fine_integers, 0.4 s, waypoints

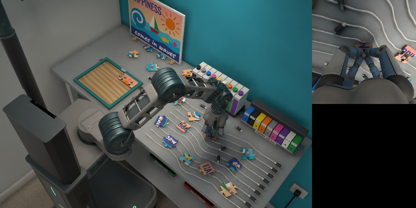R 419 -389 27, 0 0 -100, 37 93 0, 14, tips 0 -17 157, 16 0 157, 0 16 157, -16 0 157. Base. Camera -429 -682 1270, 51 37 -77, 60 -80 1
41886,-38878,2680,-5846,-30866,-75,1356,0,-1704,15709,1588,0,15667,0,1552,15669,-1623,0,15655,0,0,0

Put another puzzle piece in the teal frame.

41899,-38849,2716,-5854,-30916,2,0,0,-1218,15772,1196,0,15746,0,1151,15754,-1111,0,15718,11,0,2
